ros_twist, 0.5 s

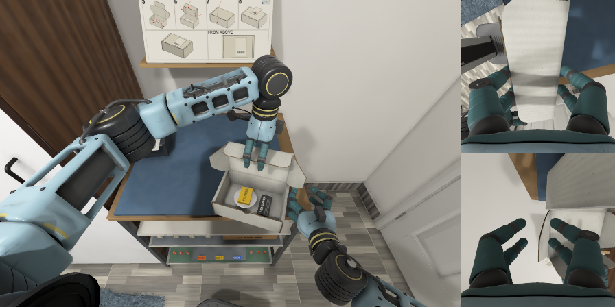R 449 -117 158, 92 19 -33, -23 97 -8, 35, tips 19 -26 131, 19 26 131, -19 26 131, -19 -26 131. L 496 32 243, -6 1 -100, 99 -10 -6, 64, tips 18 40 131, 19 -40 131, -19 -38 131, -19 40 131. Base. Head 14 48. Camera 130 17 648, 65 16 -74, 24 -97 0

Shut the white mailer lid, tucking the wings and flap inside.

right_twist: {linear: {x: 0.006, y: -0.001, z: 0.018}, angular: {x: -0.08, y: 0.15, z: 0.33}}
right_gripper: {position: 0.036}
right_thumb: {thumb_x: 0.000, thumb_y: 0.000, thumb_z: 0.000}
right_index: {index_x: 0.000, index_y: 0.000, index_z: 0.000}
right_middle: {middle_x: 0.000, middle_y: 0.000, middle_z: 0.000}
right_ring: {ring_x: 0.000, ring_y: 0.000, ring_z: 0.000}
left_twist: {linear: {x: -0.015, y: 0.132, z: 0.097}, angular: {x: -0.66, y: -0.59, z: 0.71}}
left_gripper: {position: 0.030}
left_thumb: {thumb_x: 0.000, thumb_y: -0.006, thumb_z: 0.001}
left_index: {index_x: 0.000, index_y: -0.005, index_z: 0.003}
left_middle: {middle_x: 0.000, middle_y: -0.002, middle_z: 0.003}
left_ring: {ring_x: 0.000, ring_y: 0.003, ring_z: 0.004}
cmd_vel: {linear: {x: 0.000, y: 0.000}, angular: {z: 0.000}}
head: {pan: 0.00, tilt: 0.00}
